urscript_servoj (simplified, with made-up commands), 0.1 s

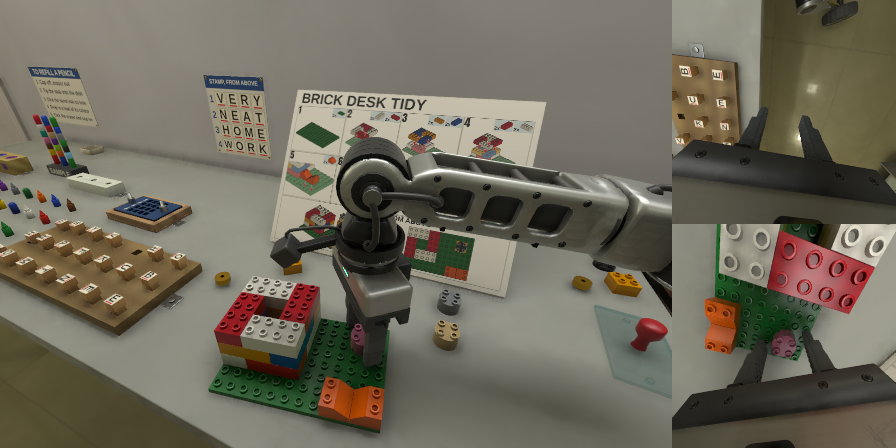R joints 91 22 -82 104 -88 97 -24, 390 -33 26, 1 0 -100, 96 29 1, 50. L joints 128 81 -103 112 -75 110 -86, 340 380 122, 0 0 -100, -87 50 0, 44. Torso joints 217. Base. Head 0 30. Camera 130 0 335, 87 0 -50, 0 -100 0
right: servoj([1.5821, 0.3804, -1.4396, 1.8238, -1.5336, 1.6984, -0.4213])
right: rq_move(139)
left: servoj([2.2298, 1.4075, -1.8019, 1.9607, -1.3033, 1.9190, -1.5052])
left: rq_move(153)
set_torso([0.217])
set_base([0.000, 0.000, 0.0000])
set_head([0.0004, 0.5235])

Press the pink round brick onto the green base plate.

set_base([0.000, 0.000, -0.0004])
set_head([-0.0021, 0.5230])
